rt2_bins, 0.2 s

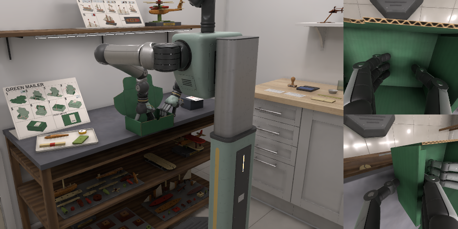R 447 -102 832, 3 51 -86, 5 86 51, 7, tips 0 -11 143, 23 14 146, 0 13 146, -23 14 146. L 460 59 821, 0 -1 -100, 6 100 -1, 47, tips 0 33 145, 23 -31 147, 0 -32 147, -23 -32 147. Base. Camera -847 1070 1423, 69 -65 -31, -69 -73 -1

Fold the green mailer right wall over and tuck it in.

0 128 127 123 128 127 128 255 128 126 129 128 128 128 128 129 128 128 128 128 128 128 128 128 128 128 152 128 128 128 128 128 128 128 128 128 128 128 128 128 128 128
